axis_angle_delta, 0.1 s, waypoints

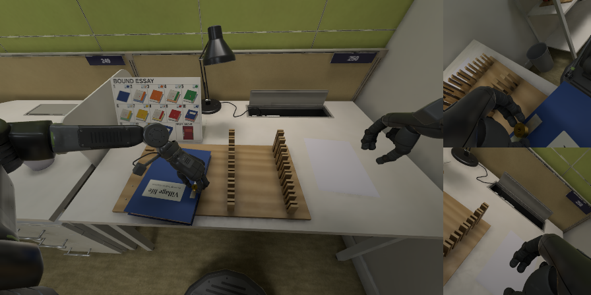R 466 -280 265, 0 0 -100, 99 17 0, 30, tips 15 25 124, 24 69 125, 7 69 126, -10 40 66, -21 39 59. L 392 189 64, -1 1 -100, 14 99 1, 23, tips 15 -28 124, 23 -65 125, 6 -66 124, -10 -42 58, -22 -41 52. Base. Head 13 40. Camera 130 19 560, 67 17 -72, 22 -98 -2

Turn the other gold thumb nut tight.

right position: 0.0 0.0 0.0; rotation: -0.96 -0.27 0.02 0.2; gripper: 3.0; thumb: 0.0 -0.1 0.0; index: 0.0 0.0 0.0; middle: 0.0 -0.1 0.0; ring: 0.0 0.0 0.0; little: 0.0 0.0 0.0
left position: -0.1 -0.1 0.1; rotation: -0.03 -0.05 1.00 12.2; gripper: 2.6; thumb: 0.0 0.1 0.0; index: 0.0 -0.1 0.0; middle: 0.0 -0.1 0.0; ring: 0.0 0.1 0.4; little: 0.1 0.1 0.3
base: 0.0 0.0 0.0
head: 0.1 0.0
